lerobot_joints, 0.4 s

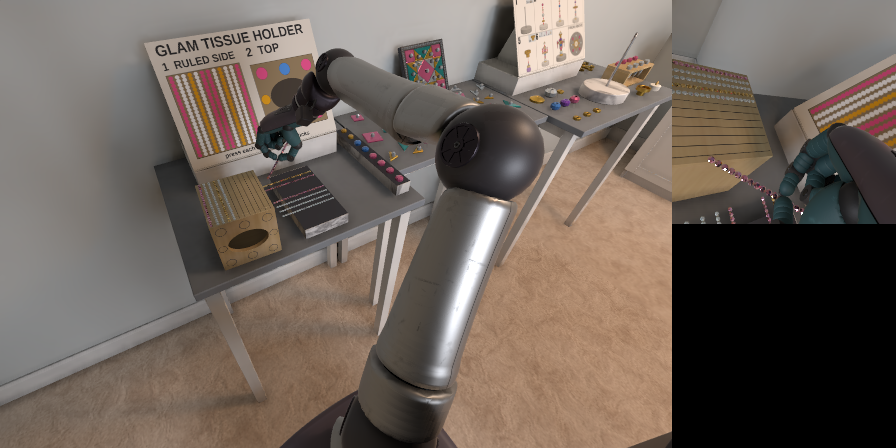R joints 58 35 54 74 9 60 -62, 599 -116 158, 7 6 -100, 73 68 9, 0, tips 18 38 106, 19 55 108, 6 43 70, -10 40 63, -21 39 57. Torso joints 490. Base. Camera 10 108 579, 59 -38 -71, -54 -84 0
{"j1.pos": 58.3, "j2.pos": 35.4, "j3.pos": 53.7, "j4.pos": 73.9, "j5.pos": 8.6, "j6.pos": 59.7, "j7.pos": -62.4, "grip.pos": 0, "thumb_x.pos": 17.7, "thumb_y.pos": 37.7, "thumb_z.pos": 105.9, "index_x.pos": 18.7, "index_y.pos": 54.6, "index_z.pos": 108.0, "middle_x.pos": 6.5, "middle_y.pos": 43.2, "middle_z.pos": 70.2, "ring_x.pos": -9.6, "ring_y.pos": 40.2, "ring_z.pos": 62.9, "little_x.pos": -21.2, "little_y.pos": 39.2, "little_z.pos": 56.8, "t1.pos": 490.3, "forward.pos": 0.0, "left.pos": 0.0, "turn_left.pos": 0.0}

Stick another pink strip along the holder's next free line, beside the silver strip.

{"j1.pos": 51.7, "j2.pos": 40.7, "j3.pos": 60.7, "j4.pos": 72.1, "j5.pos": 6.6, "j6.pos": 71.9, "j7.pos": -75.6, "grip.pos": 0, "thumb_x.pos": 17.9, "thumb_y.pos": 39.5, "thumb_z.pos": 105.0, "index_x.pos": 18.7, "index_y.pos": 53.9, "index_z.pos": 107.0, "middle_x.pos": 6.4, "middle_y.pos": 43.1, "middle_z.pos": 70.8, "ring_x.pos": -9.7, "ring_y.pos": 40.3, "ring_z.pos": 62.7, "little_x.pos": -20.7, "little_y.pos": 39.2, "little_z.pos": 57.3, "t1.pos": 490.3, "forward.pos": -0.1, "left.pos": -0.1, "turn_left.pos": 0.0}
